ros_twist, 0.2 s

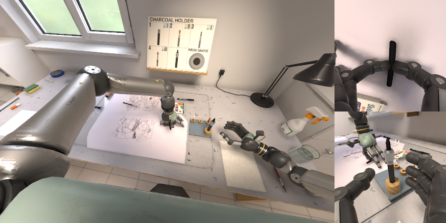R 473 -262 131, 55 83 -5, 83 -55 -2, 49, tips 0 -34 145, 23 33 147, 0 33 147, -23 33 147. L 543 45 9, 1 -7 -100, -26 96 -7, 3, tips 0 13 129, 23 -85 141, 0 -8 131, -23 -89 140. Base. Camera 131 8 652, 63 9 -77, 13 -99 0

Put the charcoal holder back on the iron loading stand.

right_twist: {linear: {x: 0.000, y: 0.000, z: 0.000}, angular: {x: 0.00, y: 0.00, z: 0.00}}
right_gripper: {position: 0.050}
right_thumb: {thumb_x: 0.000, thumb_y: 0.000, thumb_z: 0.000}
right_index: {index_x: 0.000, index_y: 0.000, index_z: 0.000}
right_middle: {middle_x: 0.000, middle_y: 0.000, middle_z: 0.000}
right_ring: {ring_x: 0.000, ring_y: 0.000, ring_z: 0.000}
left_twist: {linear: {x: -0.019, y: 0.011, z: 0.021}, angular: {x: 0.00, y: 0.00, z: -0.15}}
left_gripper: {position: 0.000}
left_thumb: {thumb_x: 0.000, thumb_y: 0.000, thumb_z: 0.000}
left_index: {index_x: 0.000, index_y: 0.012, index_z: 0.006}
left_middle: {middle_x: 0.000, middle_y: 0.000, middle_z: 0.000}
left_ring: {ring_x: 0.000, ring_y: 0.000, ring_z: 0.000}
cmd_vel: {linear: {x: 0.000, y: 0.000}, angular: {z: 0.00}}
